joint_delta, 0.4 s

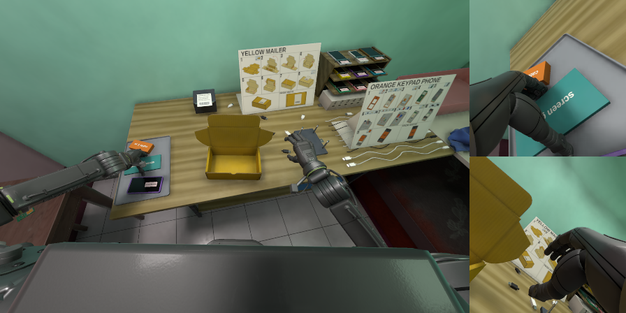R joints -18 38 -11 134 -10 -28 41, 455 -188 154, 68 18 -71, 69 18 70, 50, tips 12 8 105, 17 71 105, 3 71 105, -10 71 102, -23 73 92. L joints 29 76 -63 106 25 -41 72, 460 405 15, 2 0 -100, -97 -24 -2, 81, tips 12 10 103, 18 -88 104, 3 -89 105, -10 -90 102, -23 -85 87. Torso joints 754. Base. Head 1 57. Camera 121 2 610, 54 1 -84, 1 -100 0

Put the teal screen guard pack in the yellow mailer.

R501500500500500500500501t500500500i500501500m500500500r500500500 L500500500499500501500482t500487501i500510501m500512500r500510500l499507503 B500500500 E499500
